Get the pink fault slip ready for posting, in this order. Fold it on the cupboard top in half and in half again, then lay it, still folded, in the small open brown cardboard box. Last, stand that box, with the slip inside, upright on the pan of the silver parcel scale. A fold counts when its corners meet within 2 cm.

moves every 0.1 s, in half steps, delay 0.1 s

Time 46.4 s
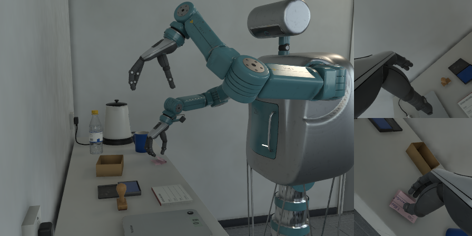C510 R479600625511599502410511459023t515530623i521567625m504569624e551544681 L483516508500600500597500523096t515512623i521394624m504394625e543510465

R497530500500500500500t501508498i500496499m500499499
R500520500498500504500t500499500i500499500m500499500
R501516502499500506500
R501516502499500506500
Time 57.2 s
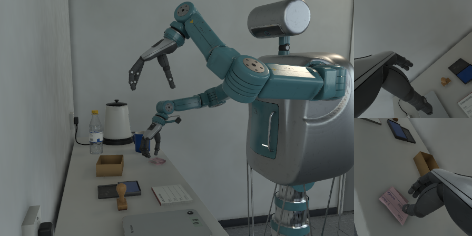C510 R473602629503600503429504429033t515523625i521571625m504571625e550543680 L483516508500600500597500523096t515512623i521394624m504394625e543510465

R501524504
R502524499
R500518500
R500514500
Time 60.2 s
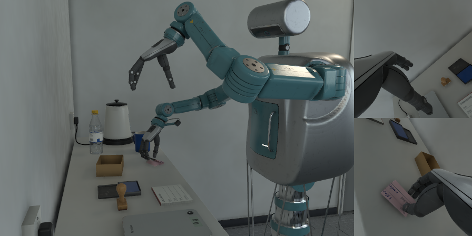C510 R473602628502600502430502429028t515526624i521569625m504569625e549545679 L483516508500600500597500523096t515512623i521394624m504394625e543510465

R548476518505516493500t500498500
R556486525505518493500
R552488523505516493500t500499500
R530492512502510496500
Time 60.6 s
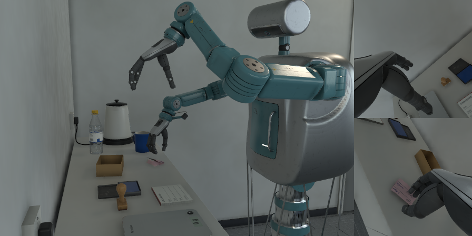C510 R483597632507600506422509438033t515523624i521571625m504571625e554535685 L483516508500600500597500523096t515512623i521394624m504394625e543509465

R510498502
R500502500500500500500
R500502500
hold
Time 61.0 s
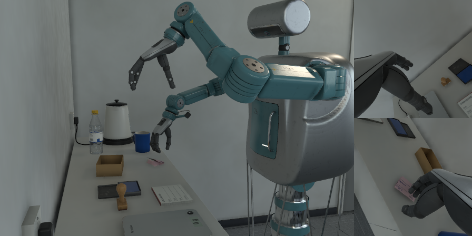C510 R485597633508599506421510440034t515523624i521571625m504571625e556530688 L483516508500600500597500523096t515512623i521394624m504394625e543510465

R495500494i500501500
R474502474498502501500t500504500i500498500m500498500
R456506455497502505500t500503500m500497500
R449512449495502507500t500502500i500499500m500499500
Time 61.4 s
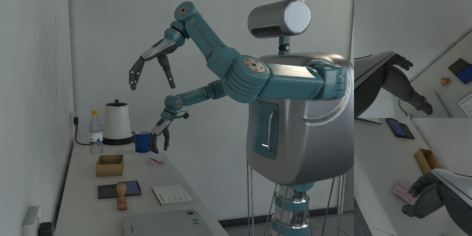C510 R482597629507600505420509441031t515524624i521570625m504570625e554534686 L483516508500600500597500523096t515512623i521394624m504394625e543509465

R452518454497502505500t500505499i500497499m500498499
R472532471t500501500i499500500m500499500
R490540490500500503500t500504500i500498500m500498500
R500534500t500506499i500496500m500497500
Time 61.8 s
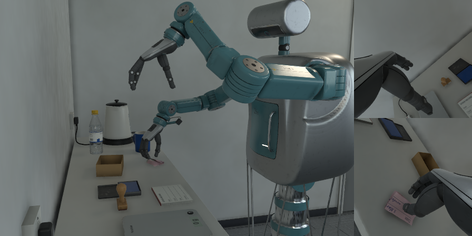C510 R474604621504600503419505441026t515528624i521569625m504568625e548548677 L483516508500600500597500523096t515512623i521394624m504394625e543509465

R500524500t500499500i500501500m499500500
R500518500i500500501
R500516500498500501500m500501500
R500510500i500499500
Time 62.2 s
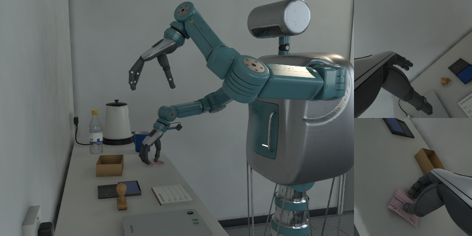C510 R474608621504600503419505441025t515528624i521568625m504568625e549549676 L483516508500600500597500523096t515512623i521394624m504394625e543509465

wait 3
Rt500499500
Rt500501500
R500504500t500504500i500498500m500499500
R499504498502500499500t501507498i500496499m500498499
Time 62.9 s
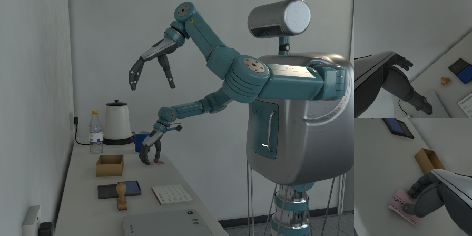C510 R473608621503600502419503441025t515528624i521567625m504567625e549550676 L483516508500600500597500523096t515512623i521394624m504394625e543510465

R499504498t501509498i500495499m500497499
R499504498t500508498i500495499m500497499
Rt500505499
R499502498i500497500m500498500
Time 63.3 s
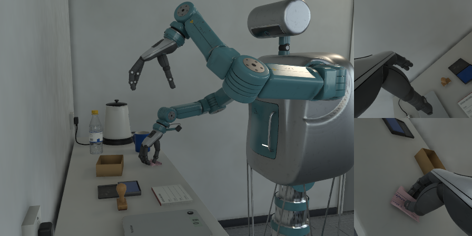C510 R473608621503600502419504441013t516536622i521562624m504564624e549550676 L483516508500600500597500523096t515512623i521394624m504394625e543510465

hold
Rt500500501
Rt500499501i500500501
Rt500498501i500501500
Rt500497501m500500501
R497496500498500501500t500497501i500502500
R495484497497500505500t500496501i500502501m500501501
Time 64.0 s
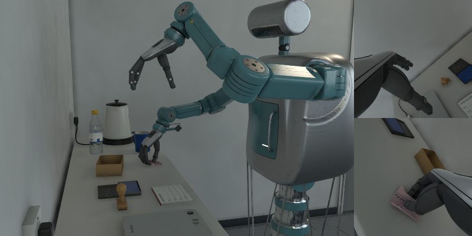C510 R473608620503600502419504441013t516535623i521561624m504563625e548550675 L483516508500600500597500523096t515512623i521394624m504394625e543510465

R500466503498500504500t499491501i500506501m500505500
R512452511503500495500t500496501i500502501m500501500
R526458526505500491500t500492500i500506500m500506500
R537474537505498493500t500499500i500501500m500501500
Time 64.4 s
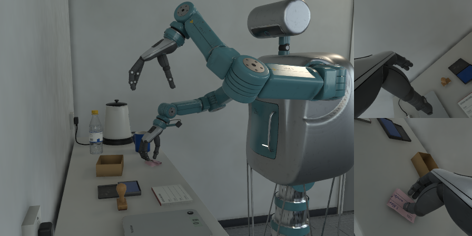C510 R474600622504600503419505441023t515528624i521565626m504566625e549545679 L483516508500600500597500523096t515512623i521394624m504394625e543509465

R545484543503498495500t500495500i500505500m500505500
R546488545503498495500i500504500
R532490533503498495500m500503500
Rt500498500
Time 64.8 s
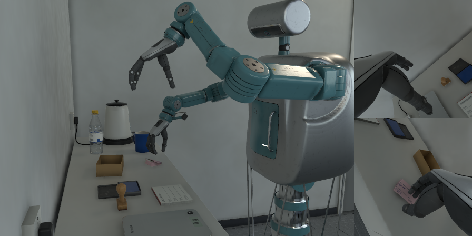C510 R482597630507600506420509440031t515524624i521570625m504570625e554535685 L483516508500600500597500523096t515512623i521394624m504394625e543510465

R501500502
hold
Rt500499500m500501500
R494500492498502501500t500497500i500503500m500503500
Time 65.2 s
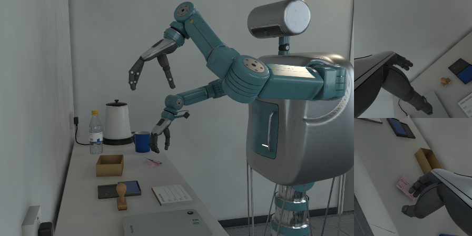C510 R484597632508599506421510440034t515522624i521571625m504571625e555533686 L483516508500600500597500523096t515512623i521394624m504394625e543510465

R484502480498504504500t500499500i500501500m500501500
R476504470497504505500t500495500i500505500m500505500
R475502469497504505500t500499500i500501500m500501500
R476502470497504505500t500494500i500506500m500506500
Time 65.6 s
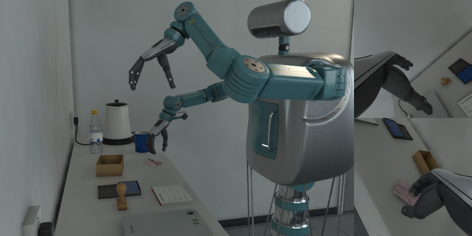C510 R480597627506600504419507442040t515520624i521575625m504575625e553537684 L483516508500600500597500523096t515512623i521394624m504394625e543510465

R479504471497504505500t500499500i500501500m500501500
R483516475t500494500i500505500m500506500
R487528484497502503500t500499500i500501500m500501500
R494536492t500495500i500504500m500504500
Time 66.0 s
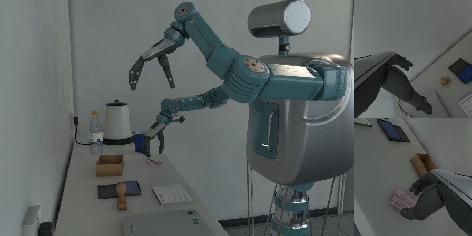C510 R476600621503600502417503444050t515515624i521579625m504580625e550546679 L483516508500600500597500523096t515512623i521394624m504394625e543510465

R499538498
R500532500501500502500
R500526500
R500516500
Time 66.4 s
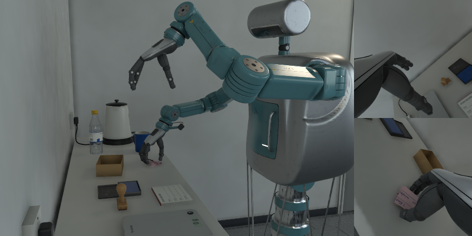C510 R475607621502600502417503444054t515512624i521581625m504582625e551549678 L483516508500600500597500523096t515512623i521394624m504394625e543510465

hold
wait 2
R499502498500500500500t501502500i500499500
Rt501507500i500496500m500498500
R496502498498500501500t501513499i500493500m500496500
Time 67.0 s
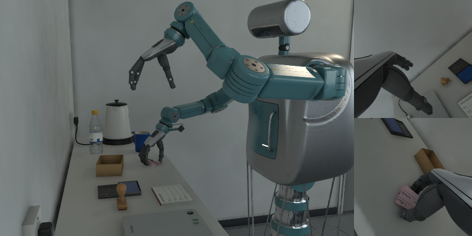C510 R475608621501600501417502444053t515513624i521580625m504581625e551549677 L483516508500600500597500523096t515512623i521394624m504394625e543510465

R496502498t501518498i500489499m500494499
R496500498502500496500t501518497i500487498m500492499
R496500495505500493500i500489498m500492499
R495498497505500493500t500505499i500494499
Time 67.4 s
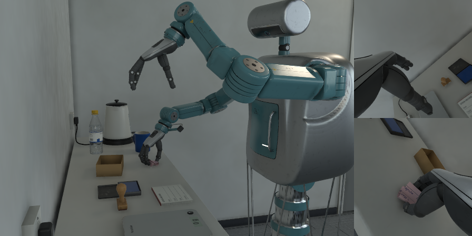C510 R474608620503600502417504444022t516533622i521567624m504573624e549550676 L483516508500600500597500523096t515512623i521394624m504394625e543510465

R495498497505500493500t499500500i500498500m500496500
R495498497503500495500t499496501i500501501m500499500
R495498497503500495500t499493502i500504501m500500501
R496498498505500493500t500490502i500505501m500502501
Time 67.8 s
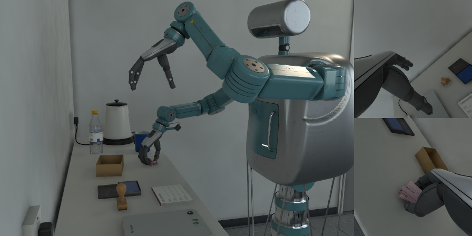C510 R473608620507600505418509444022t515532622i521566624m504569624e547551674 L483516508500600500597500523096t515512623i521394624m504394625e543510465

R496498498503500495500i500504501
R499500498502500496500t500495501
R499500498502500499500
Ri500501500
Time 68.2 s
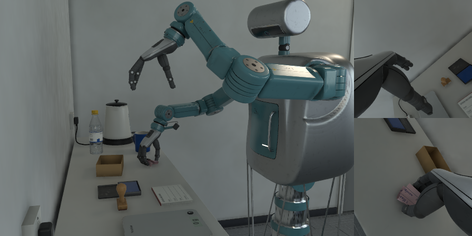C510 R473607619511599507418513444033t515522625i521570625m504571625e545552672 L483516508500600500597500523096t515512623i521394624m504394625e543509465

Ri500502500
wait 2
R501500502498500501500t500498500i500505501m500503500
R501500502498500504500
R501500502497500505500t500495500i500508501m500505500
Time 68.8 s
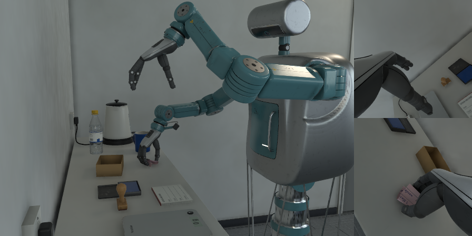C510 R473607619510599507418512444036t515522625i521572625m504573625e546551673 L483516508500600500597500523096t515512623i521394624m504394625e543510465

R500500500497500505500t500498500i500505500m500501500
R500500500t500494500i500508500m500505500
R501496502498500504500t500498500i500503500m500501500
R501484502497500505500t500494500i500504500m500506500
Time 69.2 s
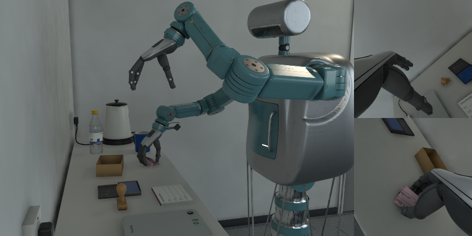C510 R473607619507600505418509444044t515518625i521579626m504576625e547551674 L483516508500600500597500523096t515512623i521394624m504394625e543510465

R503472503497500505500t500498500i500499500m500502500
R509462508497500503500t500497500i500500499m500503500
R518458519t500501500i500497500m500498500
R529468533500498497500t500505500i500499500m500499500
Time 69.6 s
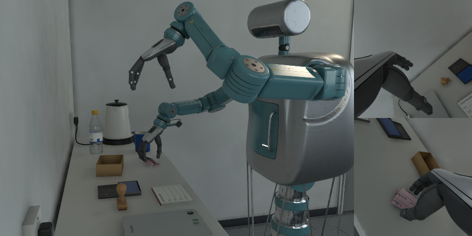C510 R474602620503600503417504444052t515514625i521581626m504580625e549548677 L483516508500600500597500523096t515512623i521394624m504394625e543510465

R538482541503498495500t501510499i500496500m500497500
R541490544505498493500t500503500i500496500m500496500
R539492543505498493500t500506499i500494499
R524494527t500498500i500498500m500498500
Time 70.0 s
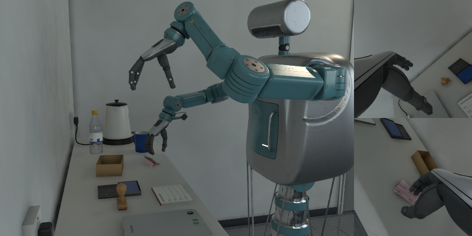C510 R482597630507600505418509443041t515520624i521576626m504576625e555534686 L483516508500600500597500523096t515512623i521394624m504394625e543510465

R508498509500500497500t500498500
hold
hold
L498522522499508508500t500498501i500502501m500502500e504506492
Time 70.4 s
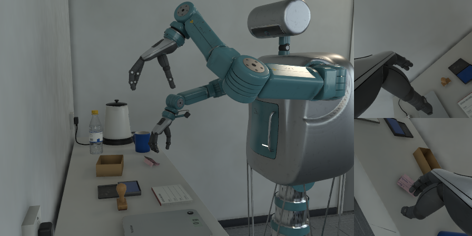C510 R484596632508599506419510443041t515519624i521575625m504575625e556532687 L483516508500600500597500523096t515512623i521394624m504394625e543510465

L495544542498516517500t500496501i500503501e507520484
L493556549498518520500t500498501i500502501e506536488
R500500500 L493556549499518521500t500495501i500506501m500505500
L492554550498520522500i500505500m500505500
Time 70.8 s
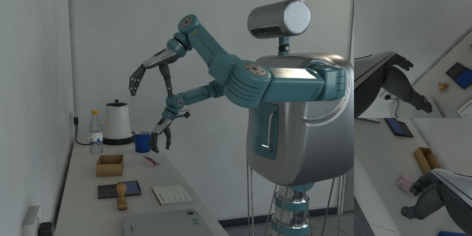C510 R484596632508599506419510443042t515519624i521575625m504575625e555532687 L481525516488599499599512512096t515509624i521397625m504396625e544516463

L493554549498518522500t500495500i500502500m500505500
L493554549499518521500m500505500
L493556549499520521500i500499498m500505500
L493556549499520521500i500502498m500505500
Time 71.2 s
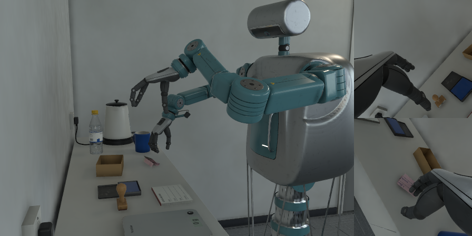C510 R484596632508599506419510443042t515519624i521575625m504575625e555532687 L479537527472596500596528498085t516504626i521405627m504402625e544526464

L493556549498518520500t500498499i500499499m500505500
L492556550498518520500t500496500i500491499m500505500e506538508
L493556549498520522500t500494500i500490499m500505500
L492554547498520522500t499495500m500505500
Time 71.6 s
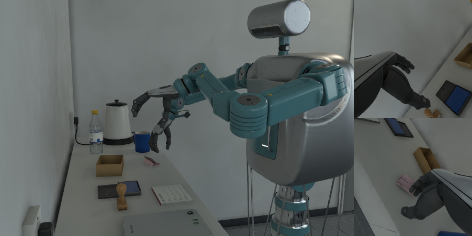C510 R484596632508599506419510443042t515519624i521575625m504575625e556532687 L477548538458590504589542485082t516501624i521399626m504408625e546535466

L492556547499518521500t500495500m500505500
L492556547499518521500t500495500m500504500
L492556547499518521500t500495500m500505500
L492556547498518522500t500495500
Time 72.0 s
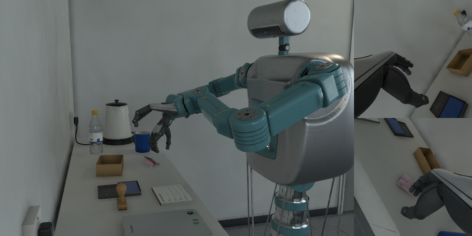C510 R484596632508599506419510443042t515519624i521575625m504575625e555532687 L475560548444583509578556472075t515495624i521396625m504414625e548545470

L490556549498520522500t500496500m500505500e510538522
L488558548498520520500t500496500m500504500
L487560551499520521500t500496500m500505500
L484566557498520522500t500496500m500504500
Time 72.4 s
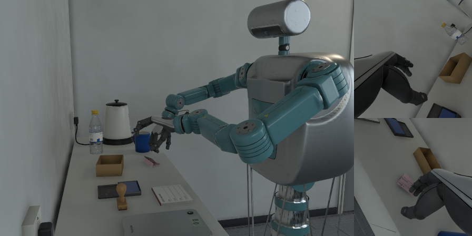C510 R484596632508599506419510443042t515519624i521575625m504575625e556532687 L472572559434573517564566461067t516490624i521396625m504419625e551555476

L480570562498520522500m500505500e516554562
L476566560498518522500t500497500m500504500e520552569
L478562556499516521500t500497500e522546575
L486548540498512514500e516530559
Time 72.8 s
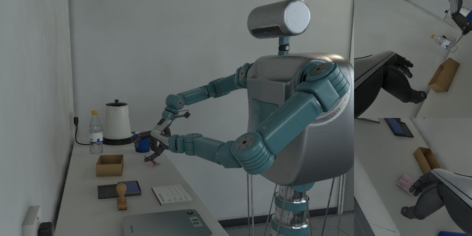C510 R484596632508599506419510443042t515519624i521575625m504575625e555532687 L467586573426562525546575452061t516486624i521396625m504425625e555565490

L495524519t499497500e507512528
L498504504500502503500
Lt500497500
hold
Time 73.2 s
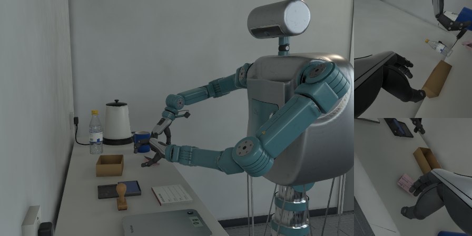C510 R484596632508599506419510443042t515519624i521575625m504575625e555532687 L466591577424559528540576450058t515483624i521396625m504425625e556567494

Lt500496499i500504501m500502499
Lt501488498i500511503m500505499
Lt500499500i500504500m499500500
L499498498i500506500m500498501
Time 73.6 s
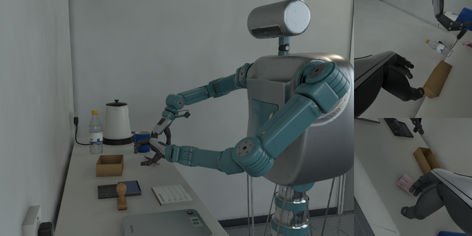C510 R484596632508599506419510443042t515519624i521575625m504575625e555532687 L466591577424558528540577450045t516476623i521402627m504428624e556567494

Li500506499
Li500509499
Li500509499
Lt500501500i500509500
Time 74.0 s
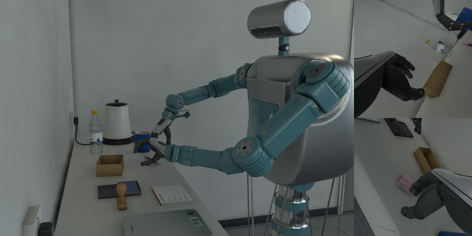C510 R485596632508599506419510443042t515519624i521575625m504575625e555532687 L466590576424558528540577450046t515480624i521411626m504426625e556567494

Li500512500
Lt500495499i500503500m500502499
R497500497t500499500 Lt501485497i500507499m500505498
R486500488 Lt500501500i500503500m499500500
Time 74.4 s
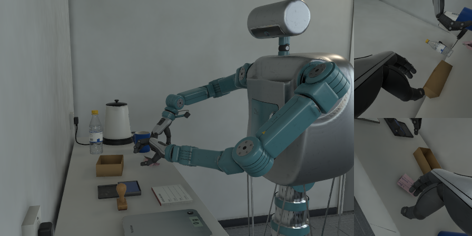C510 R484596632508599506419510443042t515519624i521575625m504575625e555532687 L466590576424558528540577450039t515478624i521421625m504427625e556567494

R474500480500498500500i500501500m500501500 Lt500500501i500504499m500500501
R469500474500496500500t500499500 Lt499509502i500502500m500497501
R470502473500496500500 Lt500505501
R478512479
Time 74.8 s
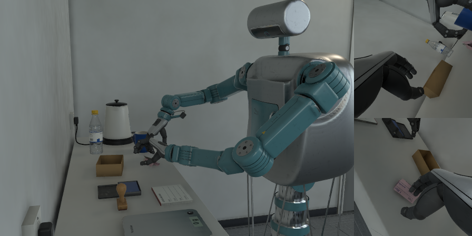C510 R478596627509599506420510441044t515518624i521576625m504576625e551541682 L466590576424558528540577450038t515479625i521425625m504426625e556567494

R484524487
R491528495
R495526497500500503500
R496526495
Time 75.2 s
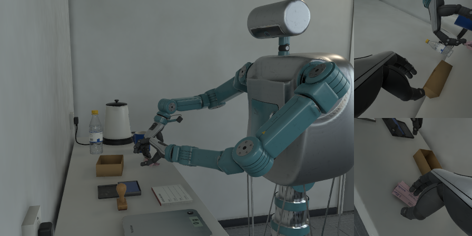C510 R476601625508599506420510441044t515518624i521576625m504576625e549545679 L466590576424558528540577450040t515480625i521426625m504426625e556567494

R496526495
R496526498498500501500
R496524498
hold
